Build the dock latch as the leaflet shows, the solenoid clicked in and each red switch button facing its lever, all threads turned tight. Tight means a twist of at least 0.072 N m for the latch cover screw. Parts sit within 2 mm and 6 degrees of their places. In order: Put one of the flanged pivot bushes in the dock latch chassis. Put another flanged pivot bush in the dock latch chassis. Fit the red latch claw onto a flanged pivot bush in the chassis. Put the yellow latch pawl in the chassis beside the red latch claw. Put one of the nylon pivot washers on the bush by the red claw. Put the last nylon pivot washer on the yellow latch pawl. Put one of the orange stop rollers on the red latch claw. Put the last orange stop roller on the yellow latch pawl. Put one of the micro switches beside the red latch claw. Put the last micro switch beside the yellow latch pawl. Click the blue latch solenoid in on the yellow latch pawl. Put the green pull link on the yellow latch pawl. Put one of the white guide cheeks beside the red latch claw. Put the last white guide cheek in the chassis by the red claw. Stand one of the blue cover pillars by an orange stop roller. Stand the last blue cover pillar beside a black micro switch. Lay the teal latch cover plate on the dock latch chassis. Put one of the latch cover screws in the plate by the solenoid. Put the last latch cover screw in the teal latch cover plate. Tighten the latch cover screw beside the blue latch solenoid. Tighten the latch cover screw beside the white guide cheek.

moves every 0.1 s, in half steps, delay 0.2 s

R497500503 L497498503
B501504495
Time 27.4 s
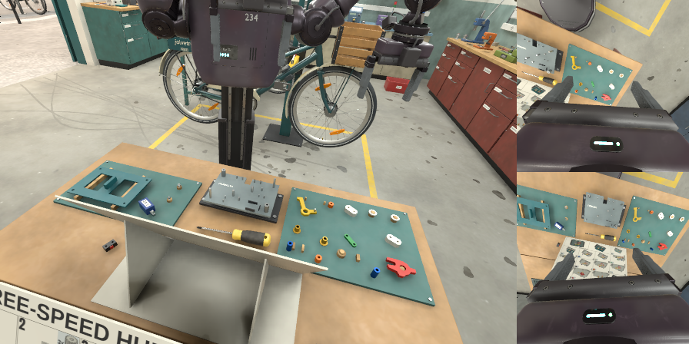C538 R499533377500600500600500505110e438466426 L584555404500600500600500506110e596474479

B502513481
B505525463
B507535448
R509500498 B509540440
B509541439
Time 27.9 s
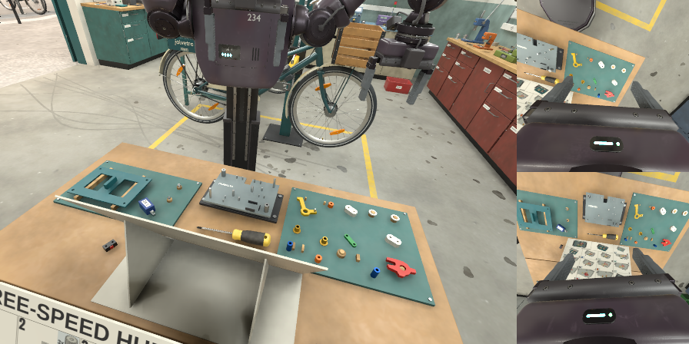C538 R496533376500600500600500497110e440466428 L583554396500600500600500498110e601474472

B508537445
B506529457
B504517474
B501505490
hold
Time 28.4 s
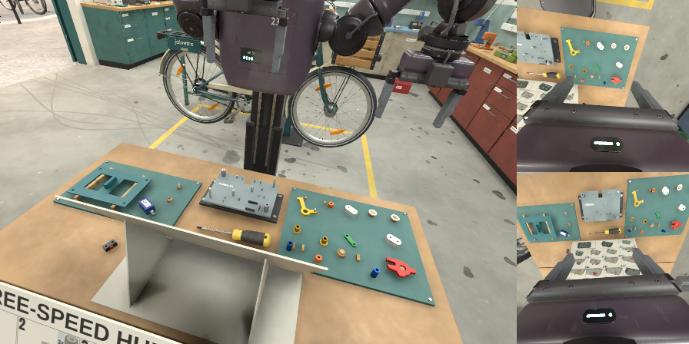C538 R495534371499600500597501477110e449466435 L585555373499600500598501478110e615474444

hold
hold
hold
hold
hold
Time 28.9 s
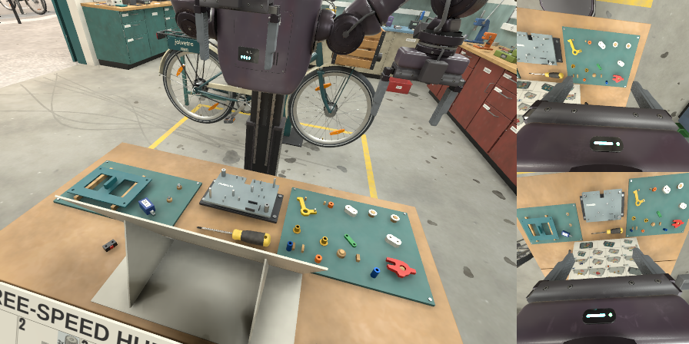C538 R493533372500600500597500476110e449466436 L582554374500600500597500477110e616474442

hold
hold
hold
hold
L504500501
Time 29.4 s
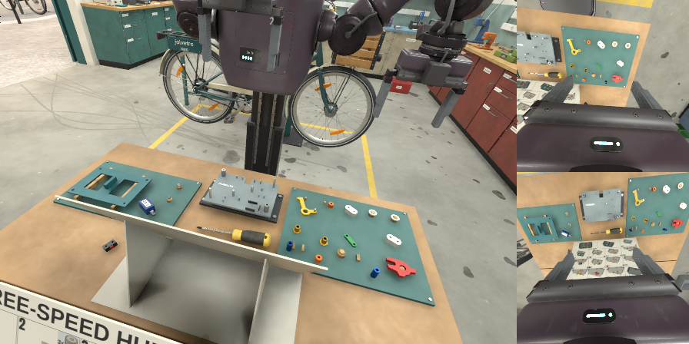C538 R494533371500600500597500476110e449466435 L583555373500600500597500477110e616474441

L509502498499502504500
L511504499496502505500
L515506498496504507500
L520510497495506509500
L522514496495508511500e531536507
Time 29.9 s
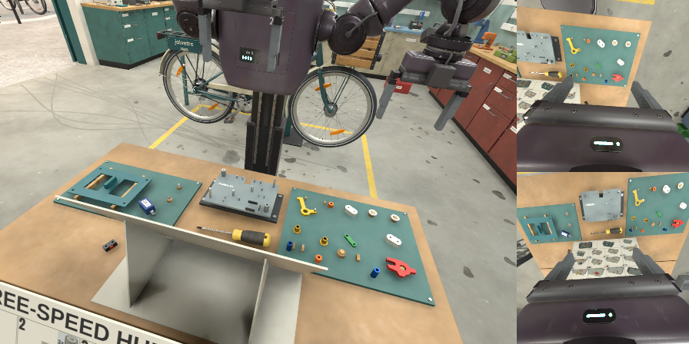C538 R494534371500600500597500476110e450466435 L585556372497600499597503476110e618476442

L524520497494510513500e538544507
L525530495494512515500e537548509
L523538494492514514500e538556507
L514544496491518516500e537564503
L506552495493522517500e537570496
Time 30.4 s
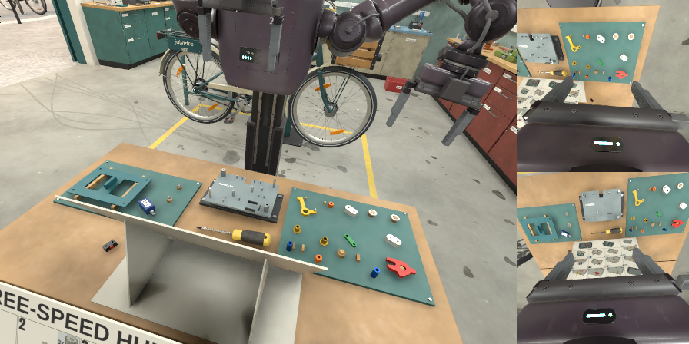C538 R494534371500600500597500476110e449466435 L592562370484598494593514466110e627486446

L495560494491526516500e531576486
L483566493492532514500e527578479
L469568491490536514500e520580468
L457572491490540512500e516580461
L445570490489544509500e507576450
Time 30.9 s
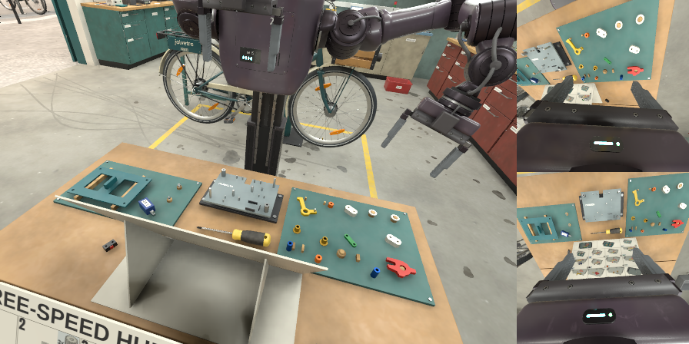C538 R494533371500600500597500476110e449466435 L591579368466594493578524442110e636506445

L434568491488550507500e501572442
L429564493486554504500e492562437
L427558493485556502500e486554433
Re507502496 L426552495484558499500e477544429
L430546496483560495500e472532427
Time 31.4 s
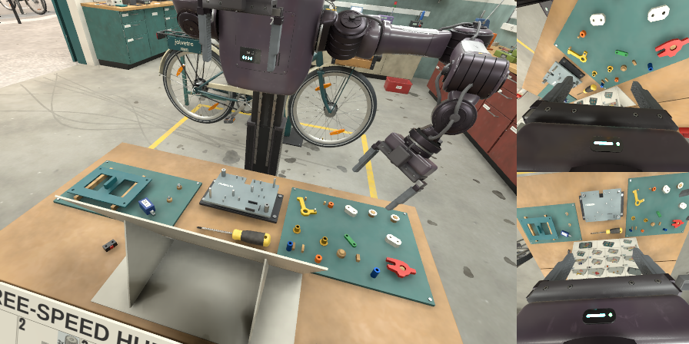C538 R494533371500600500597500476110e449466435 L575599364458591501541520411110e637525432

L435540493482564490500e465518423
L445538496483560489500e462504424
L456530493483556487500e460498432
L469524491484554485500e461492442
L480518490484552483500e461486449
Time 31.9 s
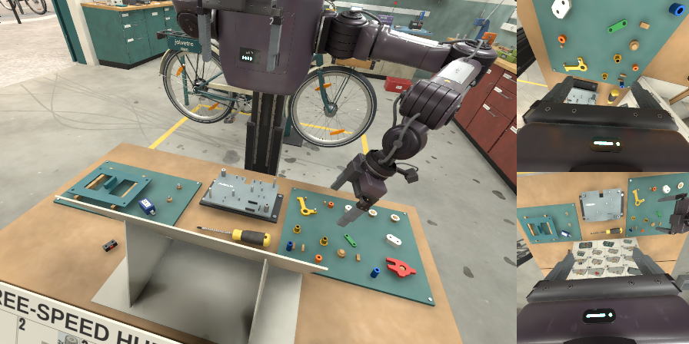C538 R494533371500600500597500476110e449466435 L558611362468594509485504401110e629532412

L487512488485548481500e460482453
L496508484485542481500e464476458
Re502500492 L501506484486536483500e467474465
L503502484490532484500e471476471
Re509504498 L506500487492526485500e473482477
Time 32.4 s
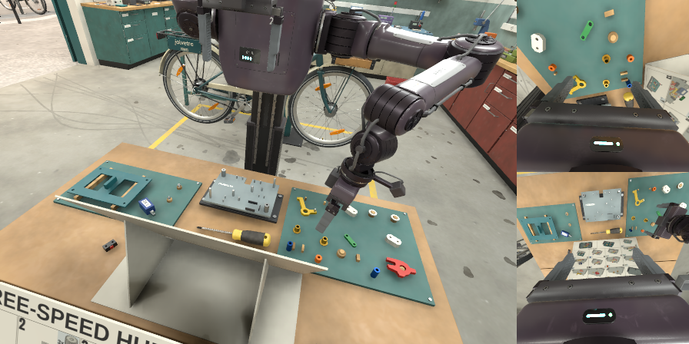C538 R494533371500600500597500476110e449466435 L554615357488599505443497418110e619528398

L506498487493520488500e477484480
L504496493496514493500e483488487
L503496497497508495500
hold
hold
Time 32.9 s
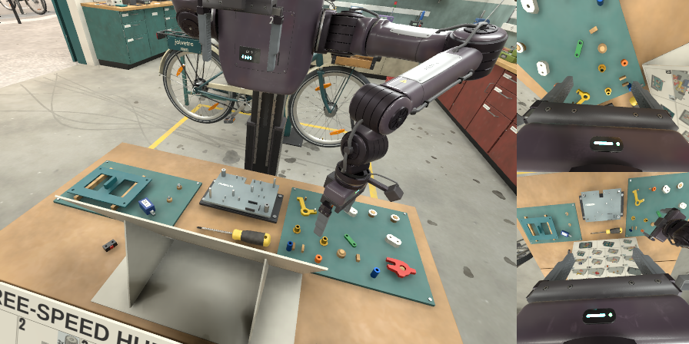C538 R494533371500600500597500476110e449465435 L556615353499600501427500432110e613523393

hold
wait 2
L498496506
hold
L497496503
hold
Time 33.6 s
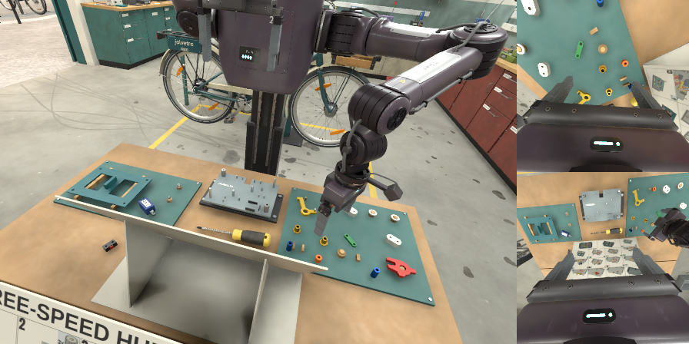C538 R494533371500600500597500476110e449465435 L556615354500600500427500432110e613522393

hold
R487510509500496500500e491504503 L499512502498500499460
R474524517498490499500e469506507 L499526502498498499460
R455540526498482499500e442510506 L499538504500498500460
R438554534501476498500e427512505 L497544503
R428564537501474498500 L497540503500500500460
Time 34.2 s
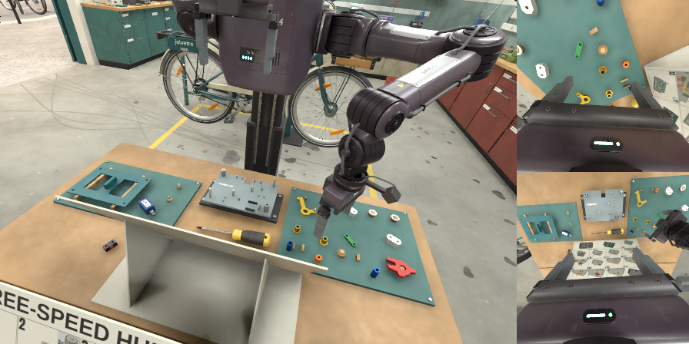C538 R492536373500600500598500480110e445466436 L556619354500600500427500432110e612524393

R428568539500472500500 L499530504500500500460
R429568541500470500500 L499518502499500502460
R431566542500472500500e439520522 L501510502498500501470
R429566541500472500500e443522523 L501504502498500499500
R427566541499472502500e440532518
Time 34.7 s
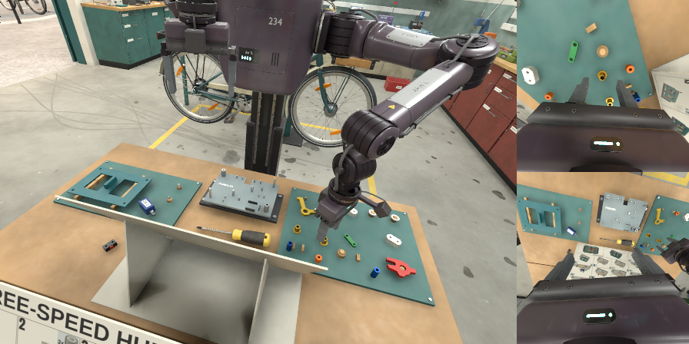C538 R473554382501600500600499506110e423471440 L556628354500600500427500431044e611528391

R428568539500472500500e441540516
R428566539500472500500e437550517
R428566539500472500500e440550520
R428568539499472502500e443554523
R430566540499470502500e444560527
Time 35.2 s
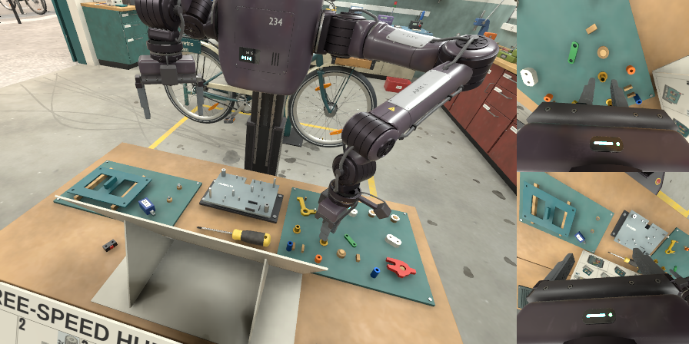C538 R453573392501600500595499533110e405480447 L556629354500600500427500431028e611528391

R429566541500470500500e450560533
R430566540500472500500e451566538
R428568539499472502500e451576544
R428568539499472502500e460576549
R430566538500472500500e467574555 L499498502
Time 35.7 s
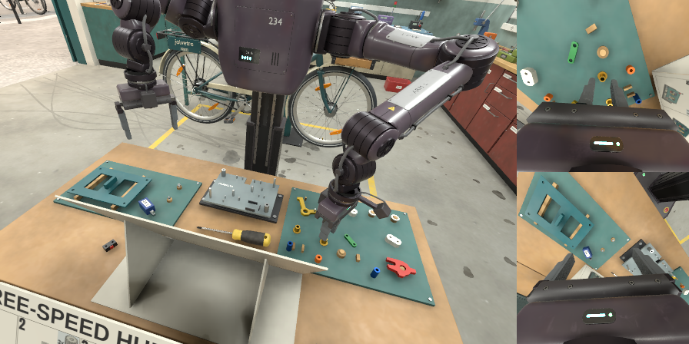C538 R434592403501600500582499558110e389497457 L556629354500600500427500431028e611528391

R435562537500472500500e475574555
R439558536499474502500e485570552
R448548528499478502500e492556541 Le495496494
R458538523499482502500e494538534
R472526517499488502500e498522522
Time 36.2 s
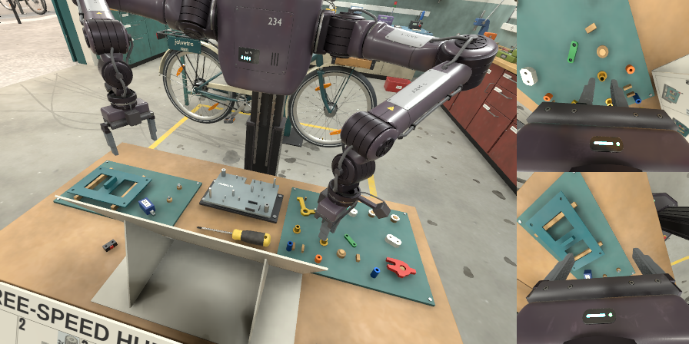C538 R415610413501600500564499577110e380519474 L555629354500600500427500432028e611528391

R484516512500494500500e501506511
R493506504500496500500e498504499
Re499502498
hold
hold
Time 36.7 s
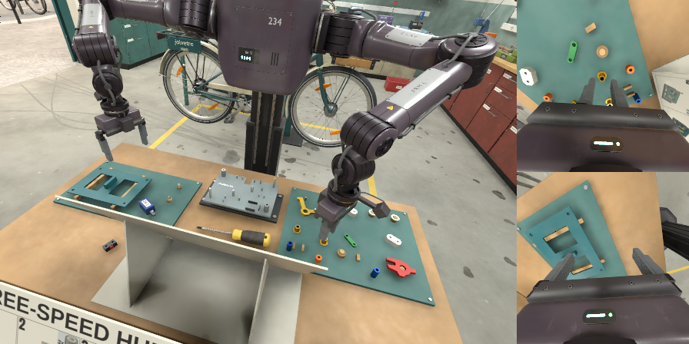C538 R407617416501600500555500583110e380525481 L555629354500600500427500432028e611527391

hold
hold
R503498503 L502500501
L504500501
R503498503
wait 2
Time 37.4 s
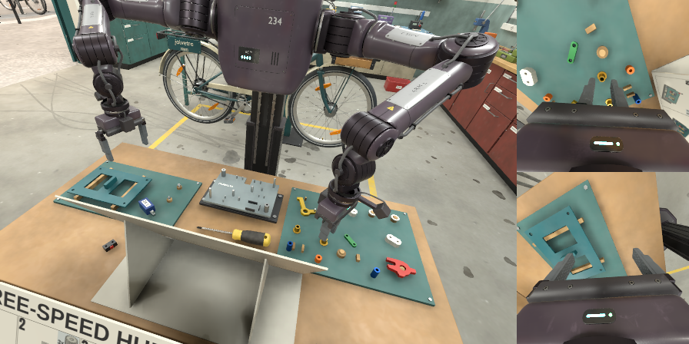C538 R407617416500600500555499583110e380525481 L556629354500600500427500431028e611527391

hold
L501510502
L501522504
L501526504
L501526504
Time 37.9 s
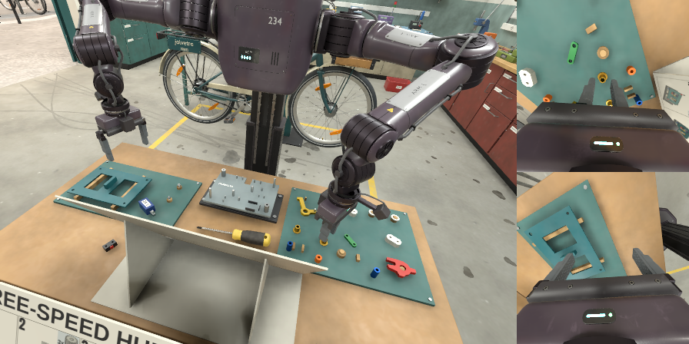C538 R408617417500600500555499583110e380526481 L556631354500600500427500431028e611527391

L501520504
L501512502
L501506502
hold
hold
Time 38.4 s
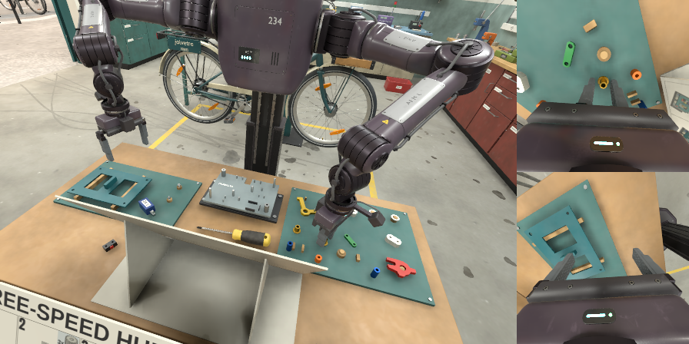C538 R408617417500600500555499583110e380526481 L556636354500600500427500431028e610530390

L502498501500502500481
hold
hold
hold
hold
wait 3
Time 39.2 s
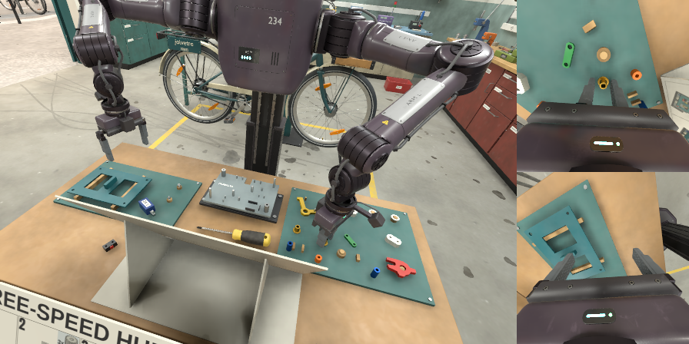C538 R408617417500600500555499583110e380526481 L556636354500600500427500432028e609530390

hold
hold
L501500502499500502497
L501500502499500502497
L501500502500500500497
L501500502500500500505
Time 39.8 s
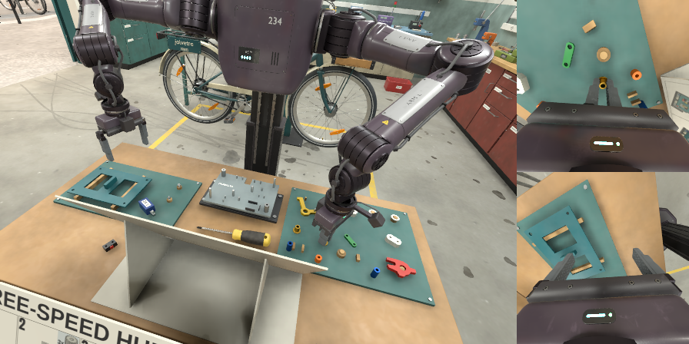C538 R408617417500600500555499583110e380526481 L556636354500600500427500432013e610530390

hold
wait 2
L501488502
L501474502
L500452500
L499434502
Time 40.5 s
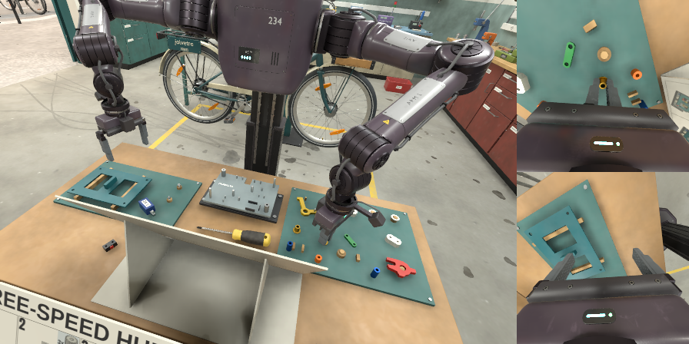C538 R408617416500600500555499583110e380526481 L556635355500600500427499432012e610530391

L490426512
L475430522
L449454539502504499500e480480484
L427482557502506499500e459490469
L415496567500506500500e452498465
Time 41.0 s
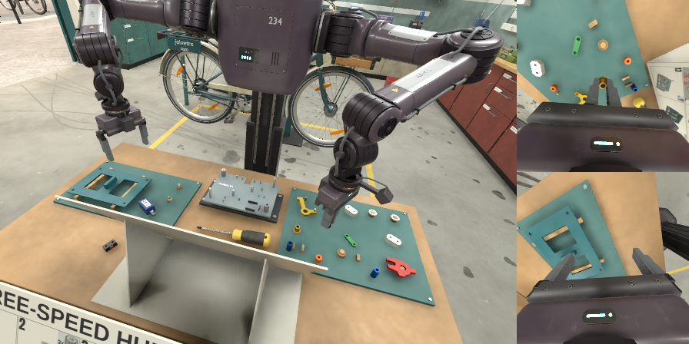C538 R408617417500600500555499583110e380526481 L553619357499600499427499432012e613524393

L413498568499506502500e440488463
L415500569500506500500e430482460
L415498567500506500500e424492463
R502496501 L415498567499506502500e416500467
L418500565502506501500e413504470
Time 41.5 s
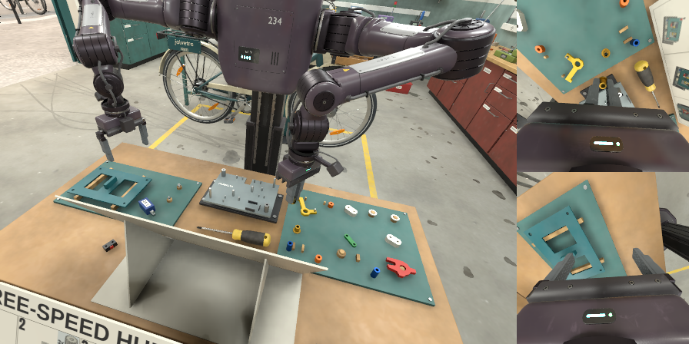C538 R407617417500600501555499583110e380525481 L531617374500600500423500436012e598521384

L427500557502504501500e417500477
L439504551499504502500e425488486
L460514536e444492492
L479520521500502500500
L493520508
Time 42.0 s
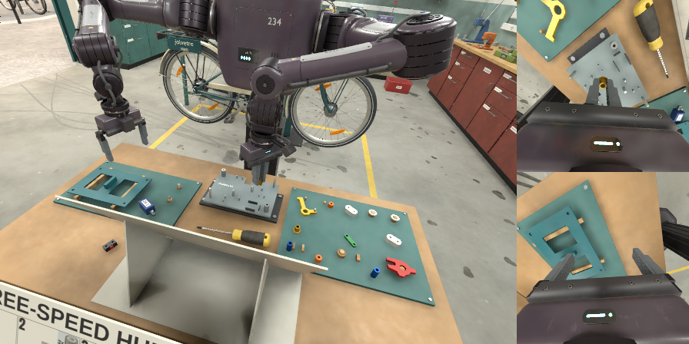C538 R407617416501600500555499583110e380526481 L509617390500600500420500440012e575520376

L500514500
L502506501
hold
hold
hold
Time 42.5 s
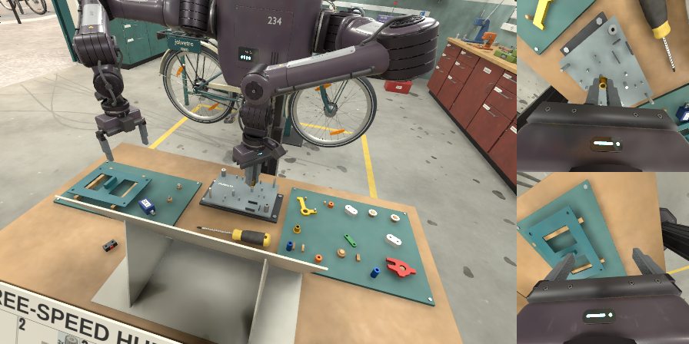C538 R408617416500600500555499583110e380525480 L505621392500600500419500441012e570521376

hold
hold
hold
hold
L504500501
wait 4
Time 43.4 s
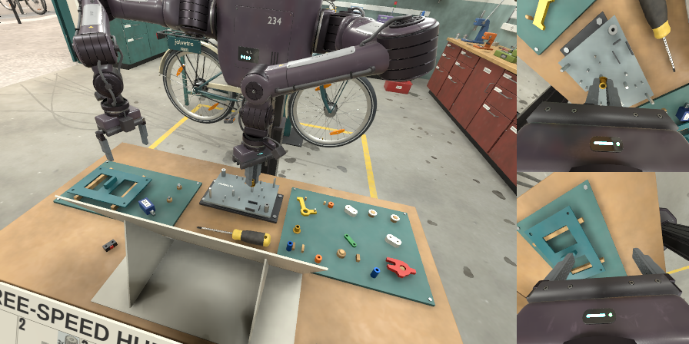C538 R407617416501600500555499583110e380525480 L506622392500600500419500441012e570522376

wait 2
L505504504
L507510506
L507510506
L503508505
L501506502
L501506502
hold
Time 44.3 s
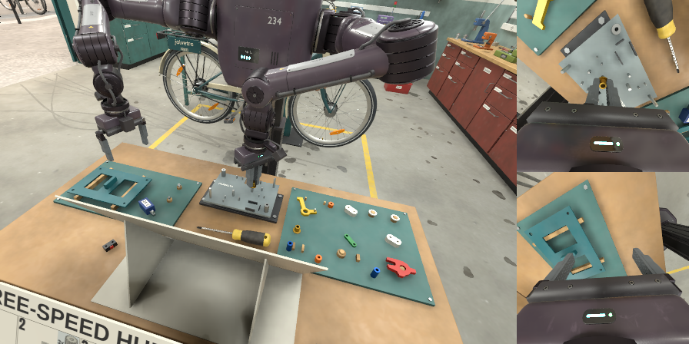C538 R407617416501600500555499583110e380525480 L506624393500600500419500441012e570523376

hold
hold
L504510501
L504522501
L502522501
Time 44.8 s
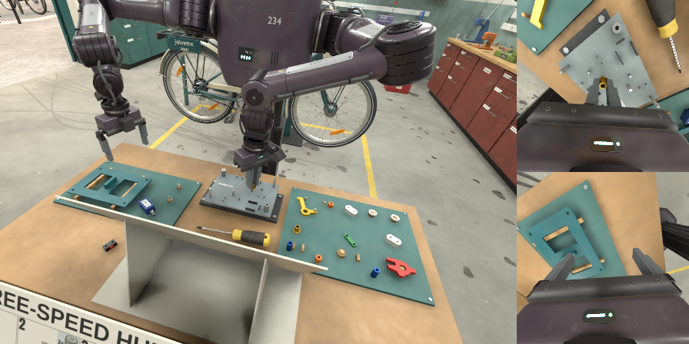C538 R407617416501600500555499583110e380525480 L506625393500600500419500441012e570523375

L502516501500500500510
L502508501499500502506
hold
L504500501500500500500
hold
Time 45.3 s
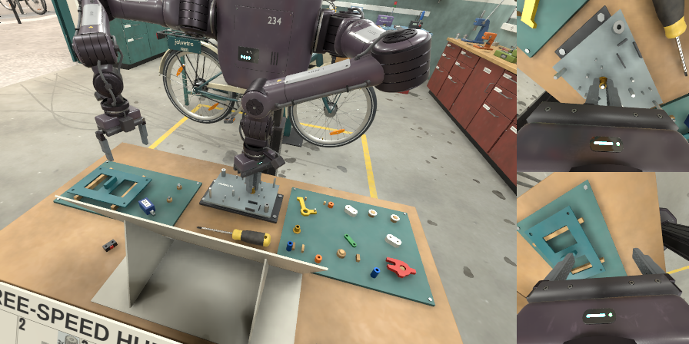C538 R407617416501600500555499583110e380525480 L506629393500600500419500441012e569526375

L501498502
hold
hold
hold
L502488501
L504474499500500500509
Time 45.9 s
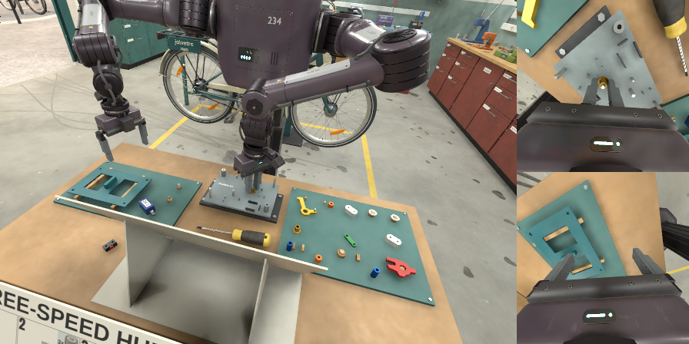C538 R407617416501600500555499583110e380525480 L506629393500600500419500441018e569526375

L510456495
L519448487
L542460463500502500500e553466510
L568480441500504500500e576474517
L579492430500504500500e579484522
